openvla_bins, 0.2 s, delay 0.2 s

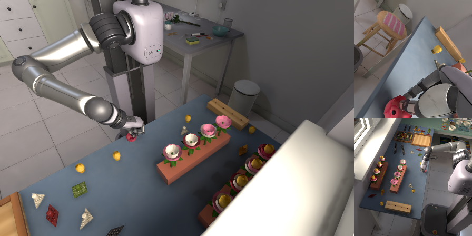R -160 63 674, -6 72 69, 86 -31 40, 0, tips 13 32 105, 14 45 106, 5 37 62, -8 34 55. Base. Camera 549, 6 -71 -70

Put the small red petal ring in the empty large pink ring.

129 123 123 128 128 128 0 128 128 128 128 127 128 129 128 126 128 128 127 128 128 128
